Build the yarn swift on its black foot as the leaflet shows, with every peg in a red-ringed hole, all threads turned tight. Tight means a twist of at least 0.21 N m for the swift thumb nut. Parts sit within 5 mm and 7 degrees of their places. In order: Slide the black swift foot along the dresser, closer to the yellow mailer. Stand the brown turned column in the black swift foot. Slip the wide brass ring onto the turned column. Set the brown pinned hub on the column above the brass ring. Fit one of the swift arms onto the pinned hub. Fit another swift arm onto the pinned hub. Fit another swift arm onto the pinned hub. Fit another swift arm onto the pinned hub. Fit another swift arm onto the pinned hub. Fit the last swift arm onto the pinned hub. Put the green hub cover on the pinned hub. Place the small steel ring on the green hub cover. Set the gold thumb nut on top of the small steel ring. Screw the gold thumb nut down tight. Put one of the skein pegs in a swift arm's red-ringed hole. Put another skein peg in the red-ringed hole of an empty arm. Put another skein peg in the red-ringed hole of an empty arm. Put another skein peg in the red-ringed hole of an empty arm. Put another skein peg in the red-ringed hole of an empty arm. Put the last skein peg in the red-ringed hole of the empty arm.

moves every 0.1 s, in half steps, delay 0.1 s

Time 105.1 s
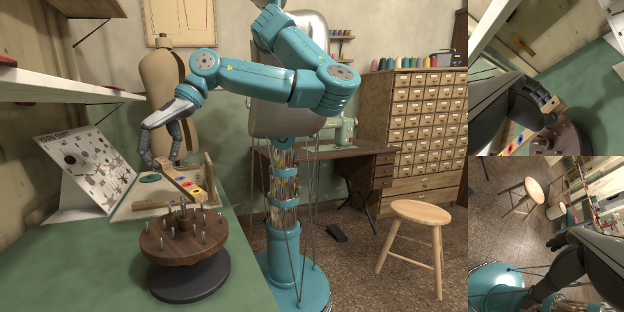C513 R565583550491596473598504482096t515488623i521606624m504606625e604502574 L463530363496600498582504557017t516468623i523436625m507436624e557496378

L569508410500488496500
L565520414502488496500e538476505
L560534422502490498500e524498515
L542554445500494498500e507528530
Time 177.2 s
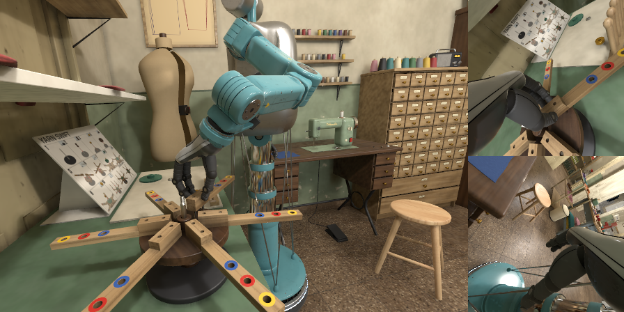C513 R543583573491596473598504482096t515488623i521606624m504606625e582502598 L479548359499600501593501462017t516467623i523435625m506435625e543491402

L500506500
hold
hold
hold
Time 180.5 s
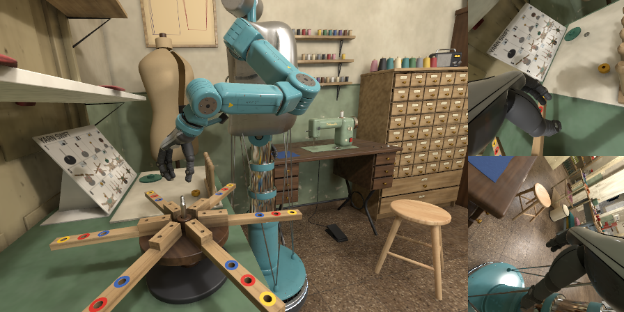C513 R543583573491596473598504482096t515488623i521606624m504606625e582502598 L459546393500600501591501458043t515482624i524425625m506425625e543499409

L439500596502504502500
L439504596500506500500
L439506598500506500500
L439510598
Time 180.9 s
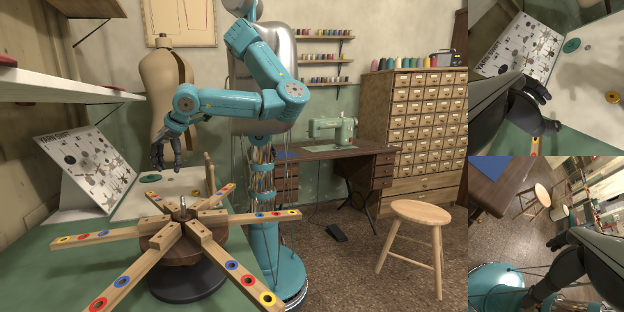C513 R543583573491596473598504482096t515488623i521606624m504606625e582502598 L447546411500600501589501455043t515482624i524425625m506425625e538503409

L441514596500504500500
L441518596500504500500e437540530
L439520594500504502500e435542538
L441524594502504502500e433538544
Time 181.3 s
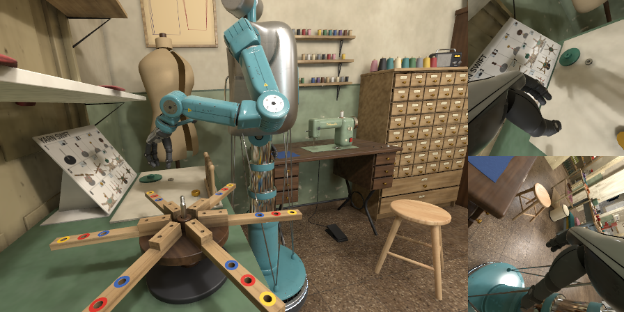C513 R543583573492596473598504482096t515488623i521606624m504606625e582501598 L435549432500600500588500453043t515482624i524425625m506425625e525510413

L443528594500504500500
L441530594500504500500
L441530594500504500500
L443532594500504502500
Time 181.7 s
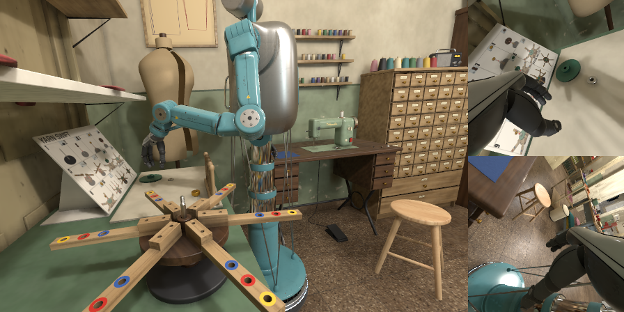C513 R543583573491596473598504482096t515488623i521606624m504606625e582502598 L422555452500600500587500450043t515482624i524425625m506425625e510518423

L443532594500504502500
L443532592500504502500
L445530588500504500500
L449528582e441496544
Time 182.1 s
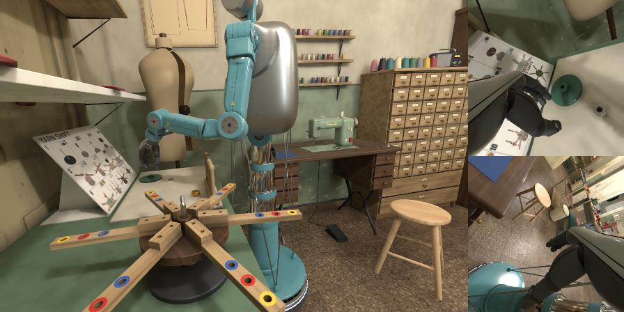C513 R543583573491596473598504482096t515488623i521606624m504606625e582502598 L410562472500600500585500448043t515482624i524425625m506425625e497521436

L460522563500502502500e451492526
L475514541500502502500e468492513
L487506522e480494503
L494502508e488496492
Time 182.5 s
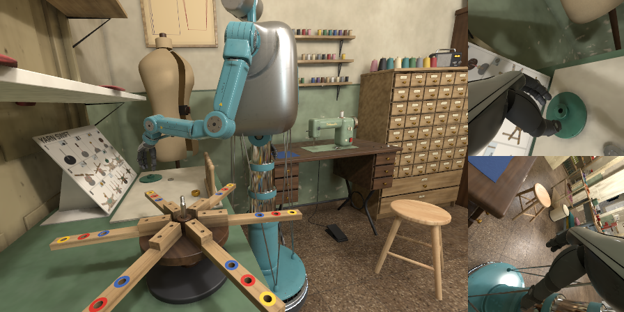C513 R543583573492596473598504482096t515488623i521606624m504606625e581501598 L401567486500600499584500446043t515482624i524425625m506425625e485520443

Le496498488
hold
L500500500
hold
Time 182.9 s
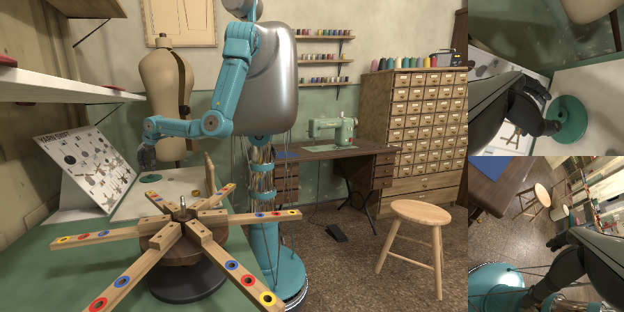C513 R543583573491596473598504482096t515488623i521606624m504606625e582502598 L400567487500600500584500446043t515482624i524425625m506425625e485519442

hold
L502508500
L504518500
L504532500
L502538500t501497500i500502500m500502500
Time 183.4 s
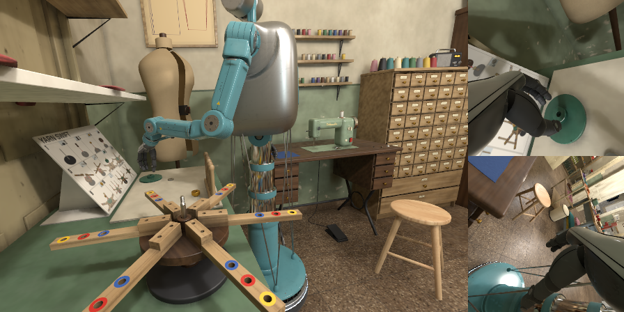C513 R543583573491596473598504482096t515488623i521606624m504606625e582502598 L400569487500600500584500446043t515482624i524425625m506425625e485520442

L502532500t501495500i500504500m500504500
L500522500i500504500m500504500
L500512500t500498500i501500500m500501500
Lt500494499i500502500m500502500
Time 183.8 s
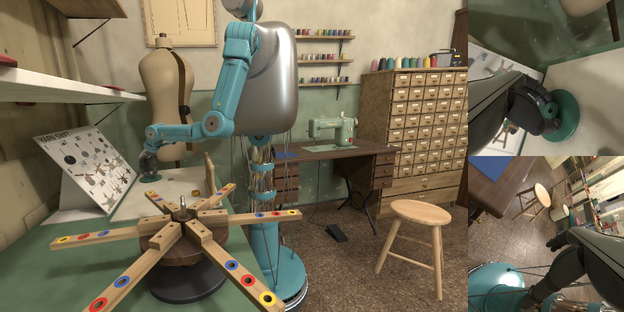C513 R543583573491596473598504482096t515488623i521606624m504606625e581502598 L401575487500600500584500446035t515478624i524428625m506428625e485520443

Lt500499500i500500501m500500501
Lt500496500i500503500m500502500
Lt500492499i499505499m500505499
Lt501488497i499507498m500507498
Lt501489497i499506499m500506498
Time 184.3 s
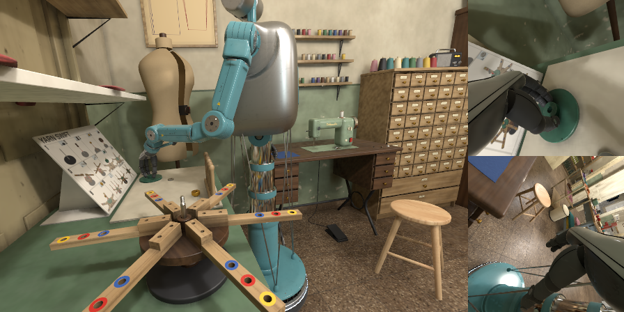C513 R543583573491596473598504482096t515488623i521606624m504606625e581502598 L401576487500600500584500446028t515473624i524431625m506431625e485520443

L500500500i500506499m500506498
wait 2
L500488500t501490498i499506499m500505499
L502476496
L511466478
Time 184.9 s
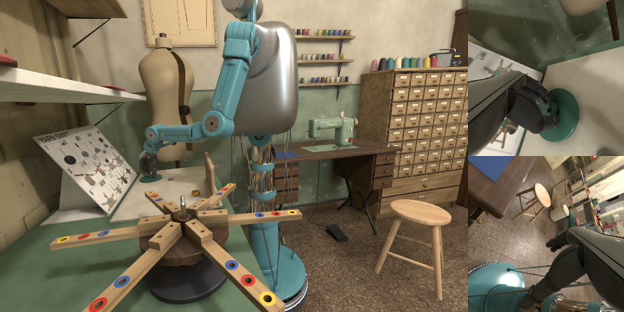C513 R543583573491596473598504482096t515488623i521606624m504606625e581502598 L401575487500600500584500446025t516472624i524432625m506433625e485520443

L523460457
L534456433
L541458419t501489497m500506498
L545458411
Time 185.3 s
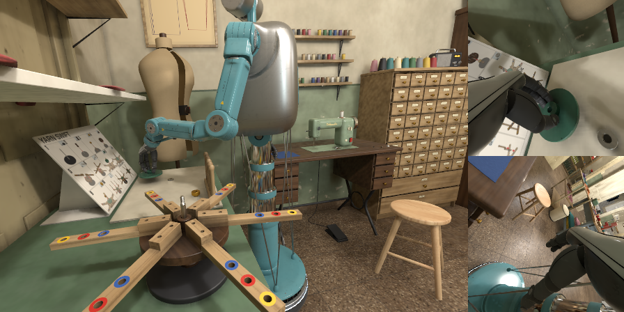C513 R543583573491596473598504482096t515488623i521606624m504606625e582502598 L405567478499600500584500446025t516472624i524432625m506433625e490520435

L547458410502502498500
L547458410
L547460410e552470432
L547460408
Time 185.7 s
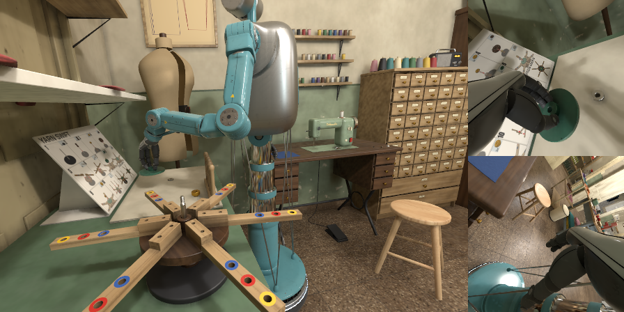C513 R543583573491596473598504482096t515488623i521606624m504606625e582502598 L415558459500600500584501446024t516472624i524432625m507433625e501515418

L547460408
L545460409
L545462411
L547464408
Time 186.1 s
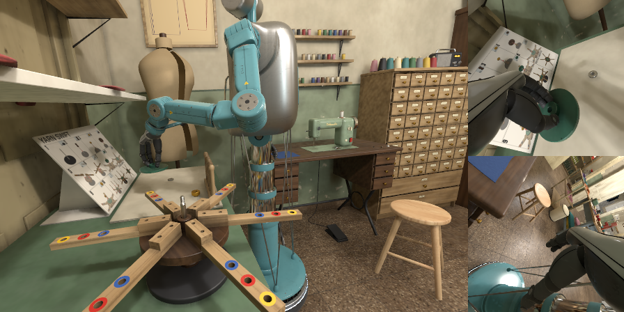C513 R543583573491596473598504482096t515488623i521606624m504606625e582502598 L425550440500600501584501446024t516472624i524432625m507433625e513506405

L549466408e559458472
L549470406
L549474406
L549476404
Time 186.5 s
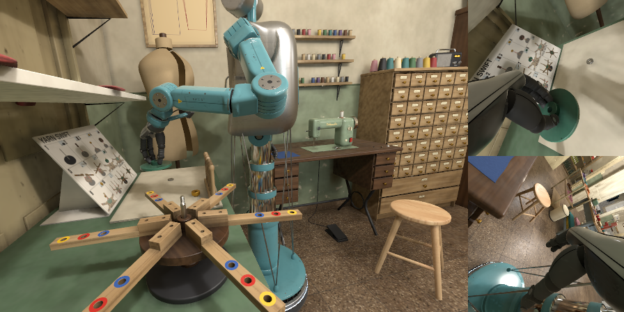C513 R543583573491596473598504482096t515488623i521606624m504606625e581501598 L437542418500600501584501445024t516472624i524432625m507433625e528495397

L549478404
L549482404
L549484404
L551486404
